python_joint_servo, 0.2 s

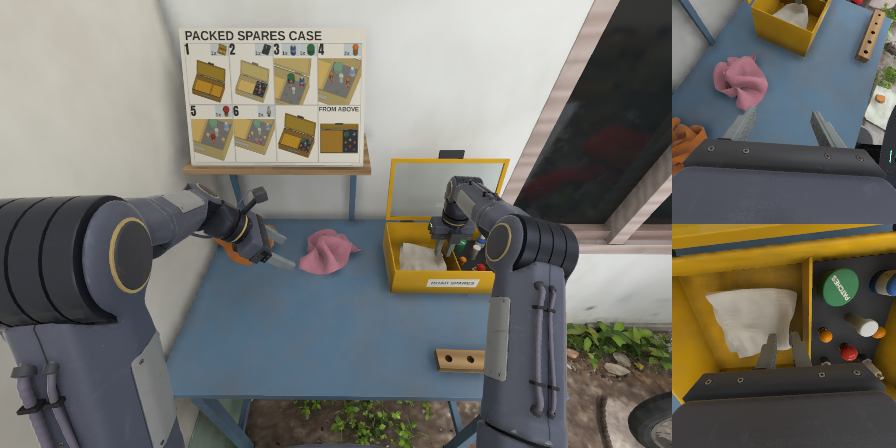R joints 4 57 -11 48 -11 72 -6, 641 -319 71, 0 0 -100, -1 -100 0, 20. L joints -37 31 -51 96 50 62 -104, 514 122 206, 22 -60 -77, -94 -35 0, 79. Torso joints 476. Base. Head 0 41. Camera 58 0 697, 75 0 -66, 0 -100 0
right.servo_j([0.069, 0.997, -0.200, 0.842, -0.189, 1.252, -0.107])
right.gripper.move(0.020)
left.servo_j([-0.649, 0.535, -0.897, 1.684, 0.876, 1.079, -1.820])
left.gripper.move(0.079)
torso.move(0.476)
base.move(0.000, 0.000, 0.000)
head.move(0.001, 0.722)

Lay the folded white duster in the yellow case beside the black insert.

right.servo_j([0.045, 0.973, -0.201, 0.851, -0.190, 1.275, -0.091])
right.gripper.move(0.030)
